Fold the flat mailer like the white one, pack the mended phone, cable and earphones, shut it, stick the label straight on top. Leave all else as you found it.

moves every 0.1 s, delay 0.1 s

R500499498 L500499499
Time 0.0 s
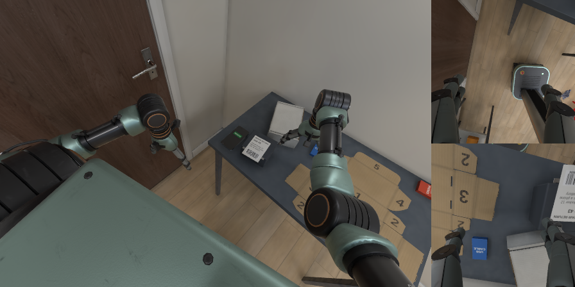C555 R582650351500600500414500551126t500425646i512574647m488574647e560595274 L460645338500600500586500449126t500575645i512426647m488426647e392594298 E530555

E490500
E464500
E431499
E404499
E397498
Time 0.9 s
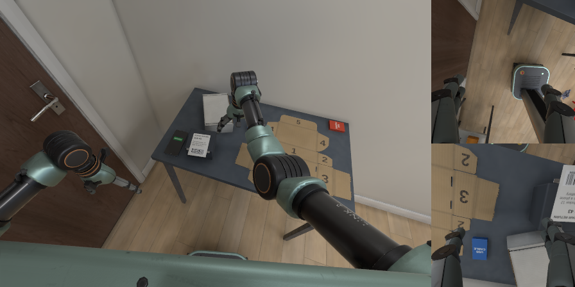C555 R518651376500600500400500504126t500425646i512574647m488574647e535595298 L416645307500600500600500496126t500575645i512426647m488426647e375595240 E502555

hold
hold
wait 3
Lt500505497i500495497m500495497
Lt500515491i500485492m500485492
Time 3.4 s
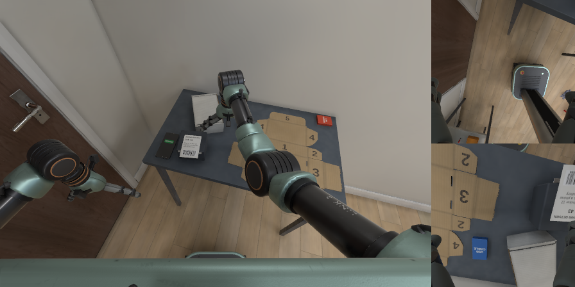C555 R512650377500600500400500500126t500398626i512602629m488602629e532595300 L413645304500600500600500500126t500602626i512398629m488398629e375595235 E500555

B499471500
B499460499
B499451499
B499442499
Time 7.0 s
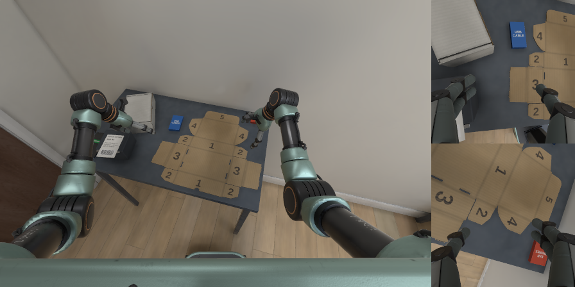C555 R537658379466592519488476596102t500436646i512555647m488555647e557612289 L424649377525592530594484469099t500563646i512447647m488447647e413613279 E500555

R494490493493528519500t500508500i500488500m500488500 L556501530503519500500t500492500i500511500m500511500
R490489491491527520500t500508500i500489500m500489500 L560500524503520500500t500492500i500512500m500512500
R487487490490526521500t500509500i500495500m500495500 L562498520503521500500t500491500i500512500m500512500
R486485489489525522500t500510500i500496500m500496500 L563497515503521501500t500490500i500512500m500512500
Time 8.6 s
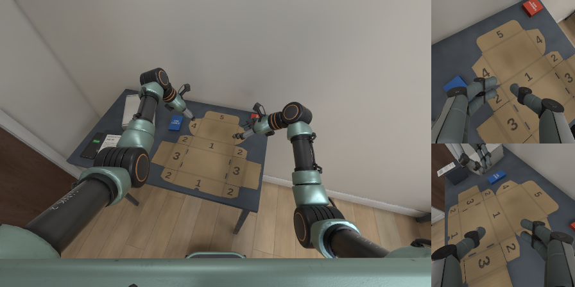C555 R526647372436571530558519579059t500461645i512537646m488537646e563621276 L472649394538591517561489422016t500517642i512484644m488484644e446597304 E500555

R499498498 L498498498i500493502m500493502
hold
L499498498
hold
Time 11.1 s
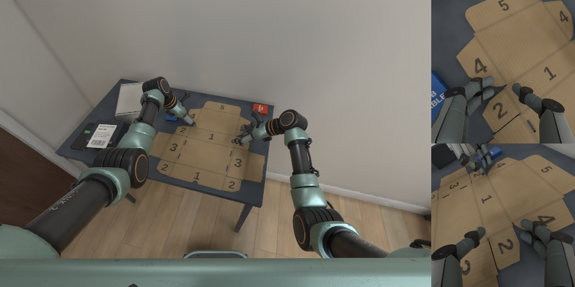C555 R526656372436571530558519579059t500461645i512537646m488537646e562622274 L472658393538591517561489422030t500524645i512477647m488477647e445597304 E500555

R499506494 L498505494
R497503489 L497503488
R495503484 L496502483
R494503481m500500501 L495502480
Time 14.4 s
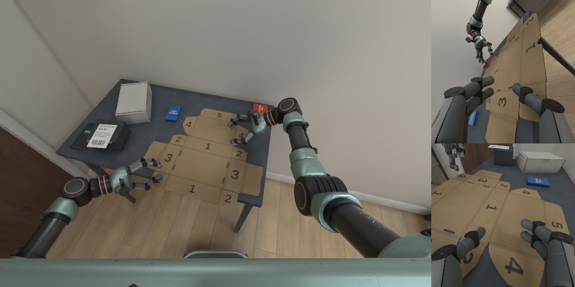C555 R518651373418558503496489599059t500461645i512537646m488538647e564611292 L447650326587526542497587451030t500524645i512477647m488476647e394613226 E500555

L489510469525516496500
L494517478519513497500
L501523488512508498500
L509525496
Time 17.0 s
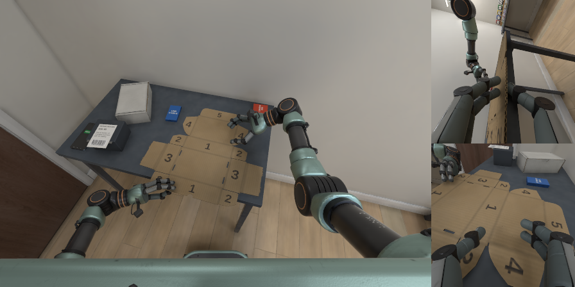C555 R518651373418558503496489599059t500461645i512537646m488538647e563611292 L459664319596509528495598483006t500512645i512489647m488489647e411624231 E500555

Lt500495500i500506500m500505500
Lt500496498i500503498m500504498
Lt500486493i500510495m500512494
Lt500476485i500517490m500520489
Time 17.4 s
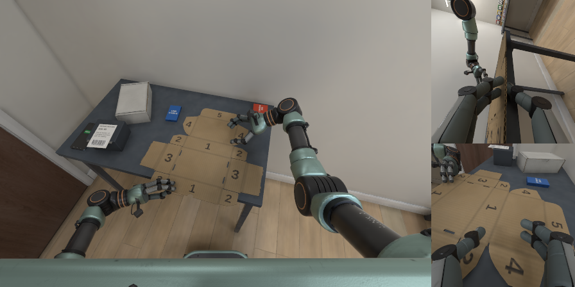C555 R518651373418558503496489599059t500461645i512537646m488538647e563611292 L459664319596509528495598483000t500509646i512494646m488491647e411624231 E500555

Lt500473482i500519489m500523487
L499498499498501500500t500473483i500519490m500523488
L497497498496501501500
L497495499495501502500
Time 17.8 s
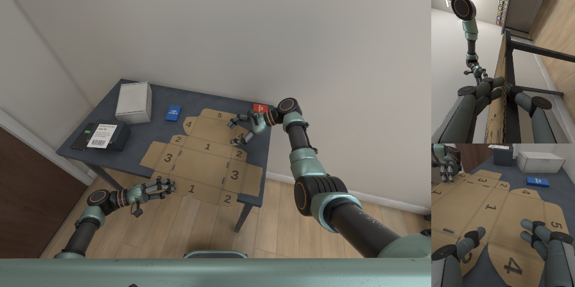C555 R518651373418558503496489599059t500461645i512537646m488538647e563611292 L459664319596510527495598482000t500507644i512495645m488492646e411624231 E500555

L499494499494500502500m500523488
L503494498494499502500
L507494496494498502500
L511493493493496502500
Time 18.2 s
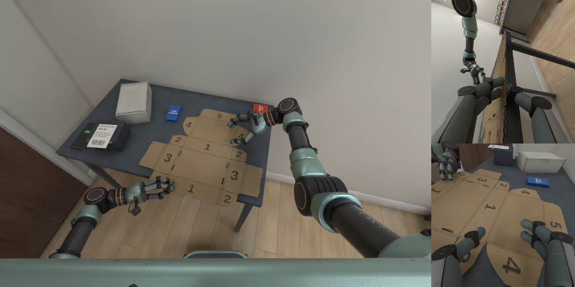C555 R518651373418558503496489599059t500461645i512537646m488538647e563611292 L459662318595515527492596474000t500507644i512495645m488492646e409623230 E500555

L515491491490495502500
L518491489490494502500
L520491489490493502500
R501501499 L523493487491491501500
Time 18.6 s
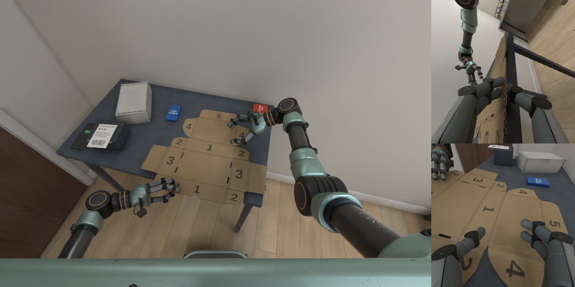C555 R518651373418558503496489599059t500461645i512537646m488538647e563611292 L465659315593521531492592462000t500508644i512495645m488492646e410622222 E500555

R500503499 L525494486493491501500
R500507499 L525495486494491501500
R500509499 L524496486494491500500i500517491m500525487
R500508500 L520497488495492500500
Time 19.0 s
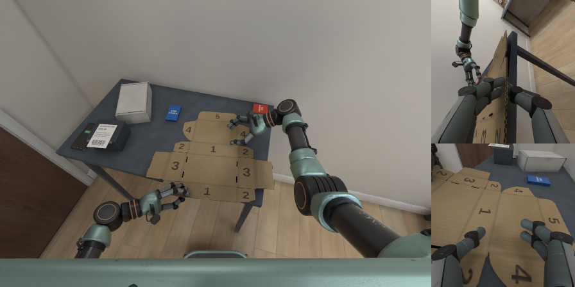C555 R518654373418558503496489599059t500461645i512537646m488538647e563610292 L475657310588526541497588452000t500508644i512496645m488491646e417621211 E500555

R500506500 L515498492497495500500
L508498496498498500500
R500501499 L502499498
L500499499499500500500
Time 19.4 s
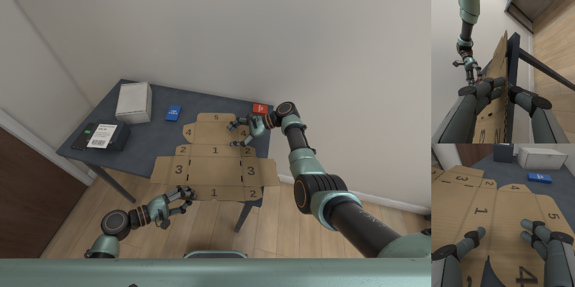C555 R518656373418558503496489599059t500461645i512537646m488538647e563610293 L480657308585527546500586449000t500508644i512496645m488491646e426620204 E500555

Li500516492m500525486
L500500499
hold
R502504497500501500500 L499499499
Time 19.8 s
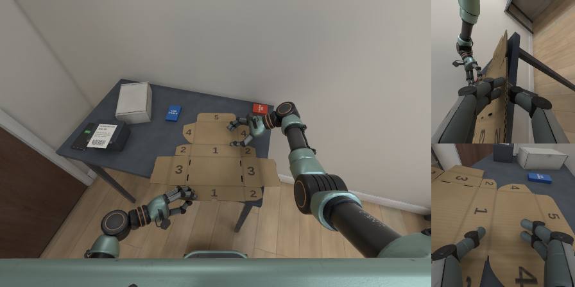C555 R518656373418558503496489599059t500461645i512537646m488538647e563610293 L480657308585527546500586449000t500508644i512496645m488491646e426620204 E500555

R503509495500503500500 L499498499
R503511495 L499498499498500501500
R502509497 L499498499
R501507499 L498498499
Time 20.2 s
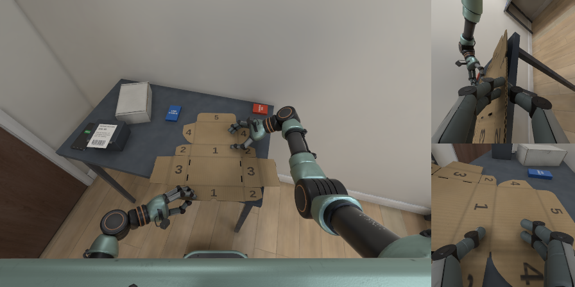C555 R519660372418558505499489599059t500461645i512537646m488538647e564612291 L479656308584528545499585448000t500508644i512496645m488491646e425620204 E500555

R500507499 L498497499498500501500
R500508499m500501500 L498490502491500501500
L499480505483501501500
L499472509478501500500
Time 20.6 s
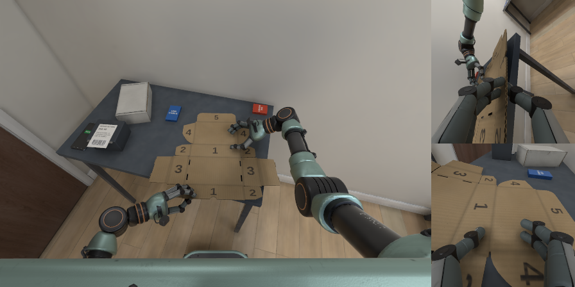C555 R519660373418557505499489599060t500460645i512537646m488537646e564611292 L479654309584532543498581442000t500508645i512496645m488491646e424620206 E500555

L499468513477501499500
Rm500502500 L499465518475501499500t500473483i500515493m500526486
L499464522473501499500
L500464528471501499500
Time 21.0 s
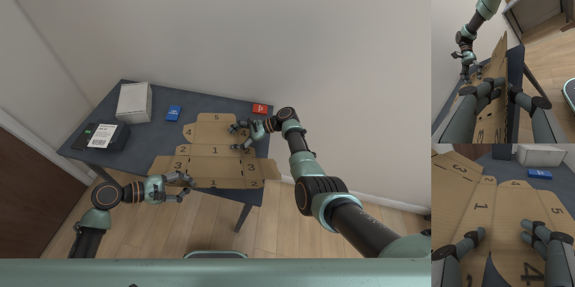C555 R519660373418557505499489599059t500461645i512537646m488538646e564611293 L479641314585544529498559419000t500508645i512496645m488491646e420623217 E500555

Rt500500501 L500466532471501498500
Rm500502501 L500469535472501498500
L501472537472501498500
L501476539473500498500
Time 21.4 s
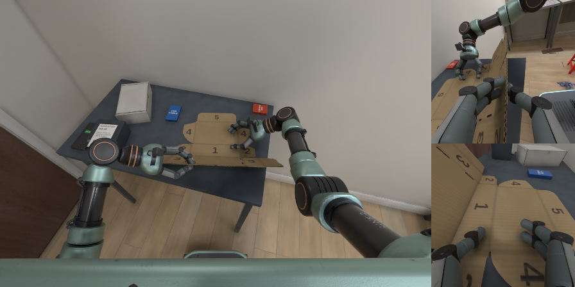C555 R519660373418557505499489599059t500461646i512537646m488538646e564611292 L479628327587549509497523403000t500508645i512496645m488491646e421627244 E500555

L501480541474500498500
L501485542475500498500
Rm500503501 L501489542476499498500
L501493540477499499500
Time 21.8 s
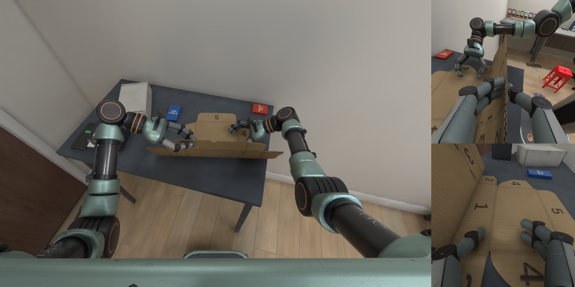C555 R519660373418557505499489599060t500460646i512537646m488537646e564611292 L480621343588547491497488401000t500508645i512496646m488492646e427623271 E500555

Rt500501500 L501497538479499500500
L500500536480500500500
Rm500504501 L500503534481499501500
L500504530484499501500
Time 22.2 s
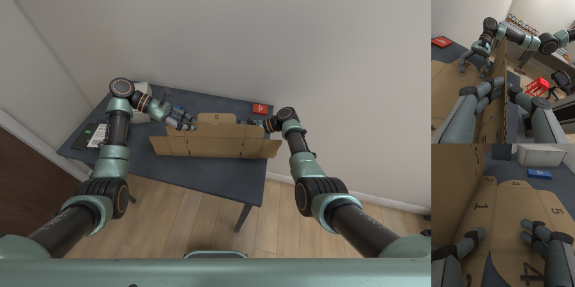C555 R519660373418557505499489599060t500460646i512537646m488537646e564611292 L480620357588542478497459409000t500508645i512495646m488492646e432612291 E500555

L500505525486499501500
L499505517490499500500
R500507498m500505501 L499503510494499500500
R500502498 L499501501500499500500
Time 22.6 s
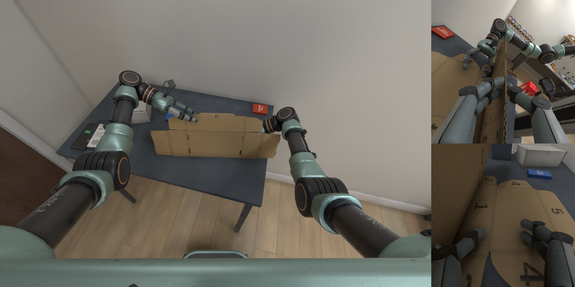C555 R519660373418557505499489599060t500460646i512537646m488537646e564611292 L480621366588538471497444417000t500508645i512495646m488492646e434599303 E500555

R501496498 L498498494505500500500
R509488500t500501500 L498497485507500500500
R519480501 L498495479509500500500
R532476499t500499500m500498500 L499496473511500499500
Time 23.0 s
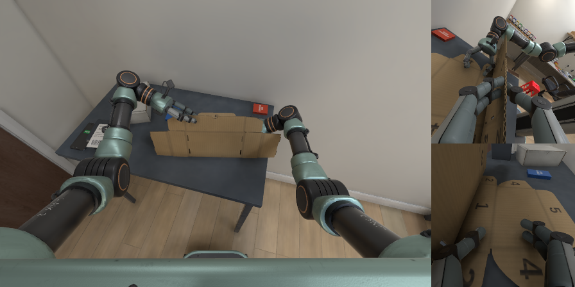C555 R521657372418558505499489599061t500461646i512537646m488541647e564612289 L480621362588541474498450414000t500508645i512495646m488492646e434602299 E500555

R543477495m500497499 L500497470513500499500
R551480494m500497499 L500499466514500499500
R552485494 L499501464514500499500
R539491495m500499500 L499504463511500499500
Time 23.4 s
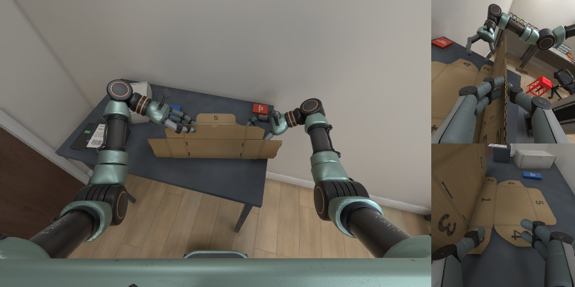C555 R539649371419558506499489599060t500461646i512537646m488539647e575611289 L480620351588545483498467405000t500508645i512496646m488492646e431614287 E500555

R524496495 L499508462508500499500
R518499494499501501500 L498514462
R519500492497501502500 L498519464499500499500
R515503492494503504500 L499525467497499500500t500472482i500513493m500525486
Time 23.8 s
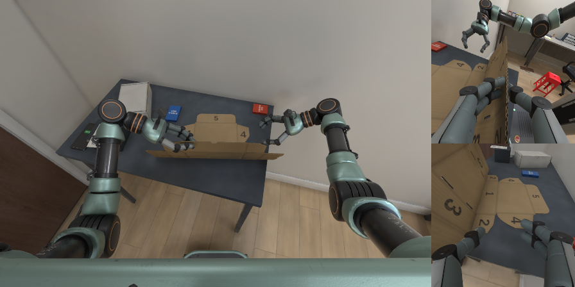C555 R550647369418557506500490599060t500461646i512537646m488538647e583609288 L479623337588546488498478402000t500508645i512496645m488492646e427622271 E500555

R507506493491505506500 L499529471
R501509492489506507500 L499533475498499500500
R498508491488507508500 L499534478497500499500
R497508490488507508500 L499536481497500500500
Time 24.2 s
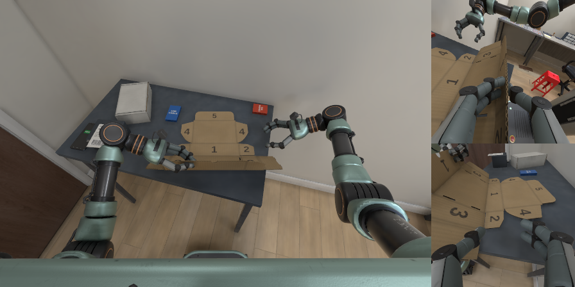C555 R553650366414550504507503600060t500461646i512537646m488538647e586609287 L479634326588545488499476403000t500508645i512496646m488492646e425626257 E500555

R497509491488507508500 L499536486496499500500
R497509492488507508500 L500532492495499500500
R497509491488507508500 L500528497492499500500
R498507492490506507500 L500521502485500500500
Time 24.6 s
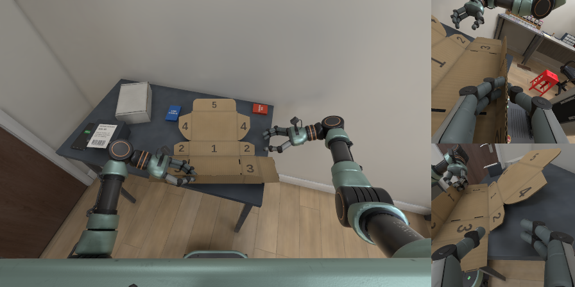C555 R552654363409541505516522596060t500461646i512537646m488538647e586610285 L479648321588545486500471404000t500508645i512496646m488492646e426628250 E500555

R498504494493504505500 L500515506478500500500
L500509509475500500500
R499500498499501501500 L499506509477500500500
L499504508482500500500
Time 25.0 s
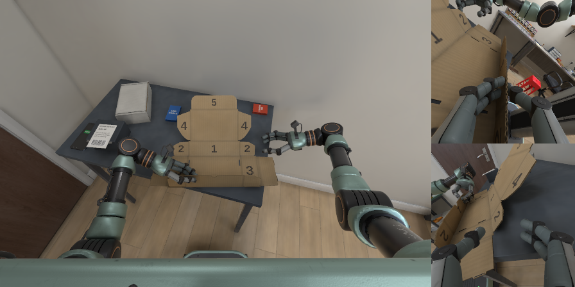C555 R551655361407536507519531593060t500461646i512537646m488538647e586612283 L479653324588539474500444417000t500508645i512496646m488492646e429627258 E500555

L500505508487499500500
L500506507492499500500
L500506507496500500500
L499506505498500500500
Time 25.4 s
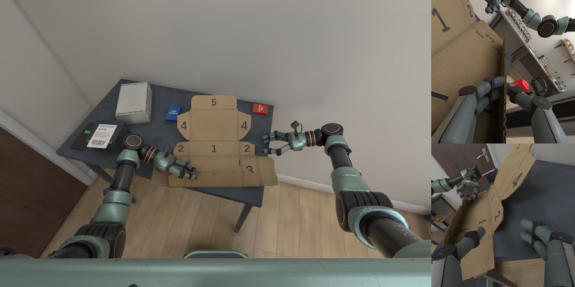C555 R551655361407535507519531593060t500461646i512537646m488538647e586612283 L479655327589534468500431427000t500508645i512495646m488493645e431625266 E500555

L499507504i500516492m500523488
L499506503
L499506503499500501500
Li500517492m500520489
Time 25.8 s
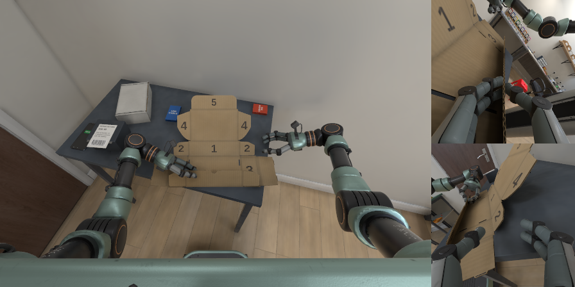C555 R551655361407535507519531593060t500461646i512537646m488538647e586612283 L479657329589533467499430429000t500508645i512494646m488495645e431624270 E500555

hold
L499504500501499500500i500520488m500519489
L499502498504499500500
L499498494510499500500
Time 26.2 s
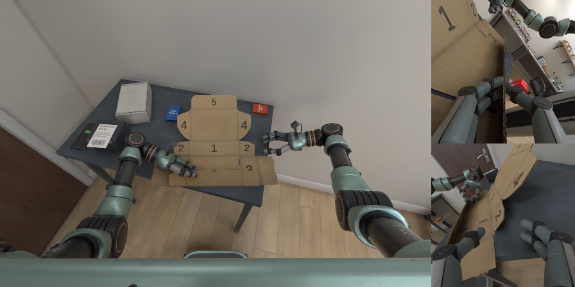C555 R551655361407535507519531593060t500461646i512537646m488538647e586612283 L479657329589533467500430428000t500509645i512495646m488496645e431623271 E500555

L499494490516500500500
L499491486524500500500
L499490484530500500500t500473483
L499492482534500500500
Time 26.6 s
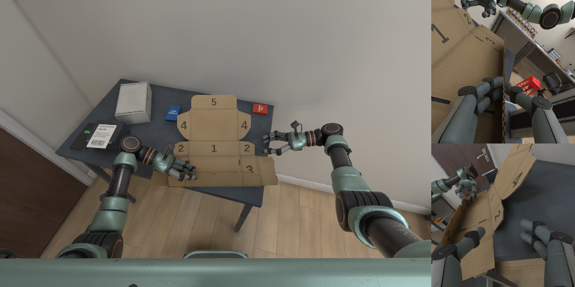C555 R551655360407535507519531593060t500461646i512537646m488538647e586612282 L479654326589541477500451413000t500508644i512495646m488494645e430626261 E500555

L499493481536500500500
L500495481534500500500
L500497482532501499500
L500499484528501499500
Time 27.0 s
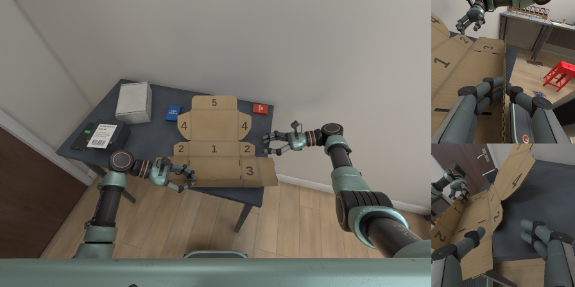C555 R551655361407535507519531593060t500461646i512537646m488538647e586612283 L479652319588547499501496400000t500508644i512495645m488494646e426628243 E500555

L500500487523500499500
L500500492514500500500
L500500496506500500500m500522488
hold
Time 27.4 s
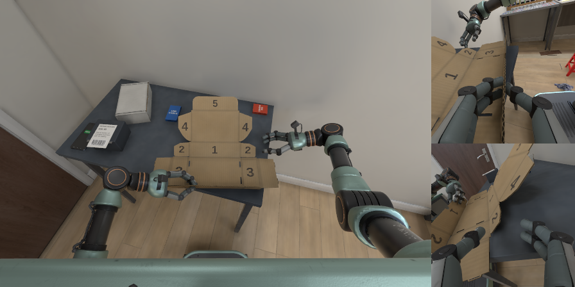C555 R551655361407535507519531593060t500461646i512537646m488538647e586612283 L479653316588546511500524403000t500508644i512495645m488494646e424627230 E500555

hold
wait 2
Rt500508500i500493500m500492500 Lt500484492i500511495m500513494
Rt500504500i500499500m500498500 Lt500499500i500501500m500501500
Rt500512498i500491499m500491499 Lt500501500i500499500m500499500
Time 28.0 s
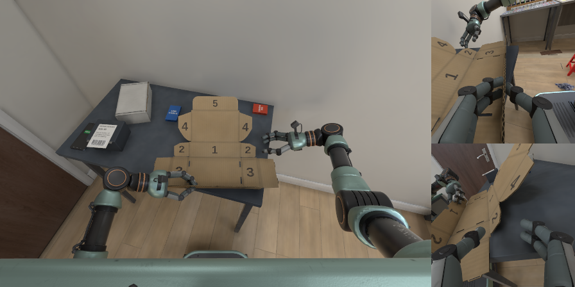C555 R551655361407535507519531593057t500462646i512536646m488537647e586612283 L479653316588546511500524403000t500508644i512495646m488494646e423627229 E500555

Rt500505500i500495500m500495500 Lt500502500i500498500m500498500
Rt500505500m500495500 Lt500503499i500497499m500497499
Rt500502501i500496501m500496501 Lt500507500i500492500m500492500
Rt500507498i500495499m500495499 Lt500516500i500484500m500484500
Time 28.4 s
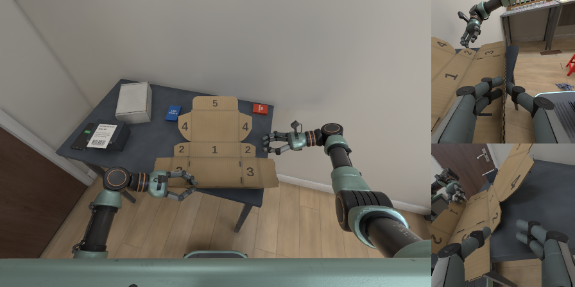C555 R551655361407535507519531593042t500471645i512530646m488529646e586612283 L479653315588545511500524403002t500512645i512492646m488491646e423627229 E500555

Rt500518495i500487497m500486497 Lt500512501i500485501m500486501
Rt500499500i500499500m500499500
Rt500494502
Lt500501500m500498500
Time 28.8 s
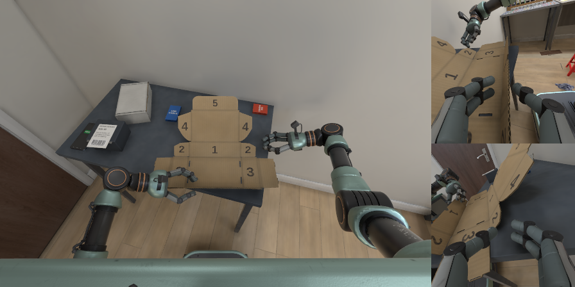C555 R551655361407535507519531593022t500482643i512521645m488521645e586612283 L479653316588545511500524403030t500525646i512477646m488477646e423627229 E500555

hold
L497498499
L493496498
L486492497
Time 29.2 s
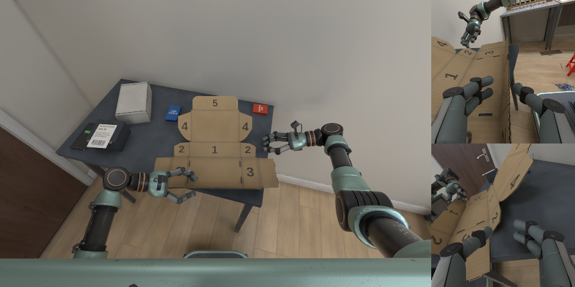C555 R551655361407535507519531593035t500473646i512526646m488526647e586612283 L479652316588545511500524403033t500526646i512476646m488475646e423627229 E500555

L479489497
L471487497
L465488499
L460489501
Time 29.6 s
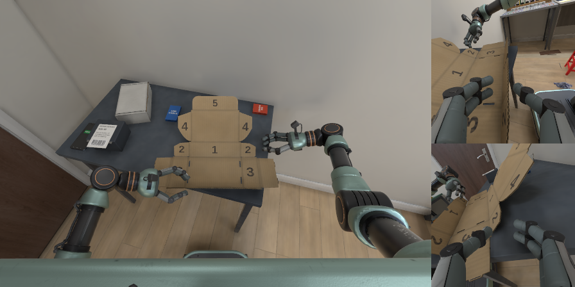C555 R551655361407535507519531593036t500473646i512526646m488526647e586612283 L471649315588546511500524403033t500526646i512476646m488475646e412624229 E500555

L457491505
L458491510499501504500
L467491516499501511500
L480491521498502518500
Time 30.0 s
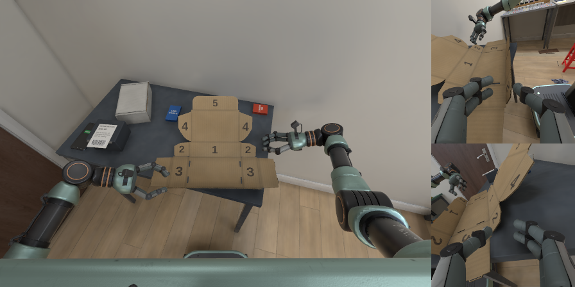C555 R552655361407535507519531593036t500473646i512526646m488526647e586612283 L454645317587547511499523403033t500526646i512476646m488475646e392613232 E500555

L490490526496503523500
L495490527496503525500
L498492521497502520500
L499494513498502513500
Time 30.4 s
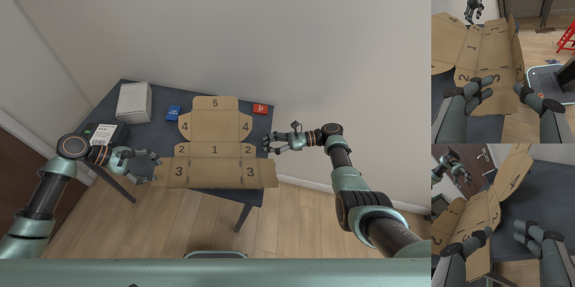C555 R551655361407536507519531593036t500473646i512526646m488526647e586612283 L448642327571571505489517402033t500526646i512475646m488475646e396616247 E500555

L499497504499501506500
hold
hold
hold
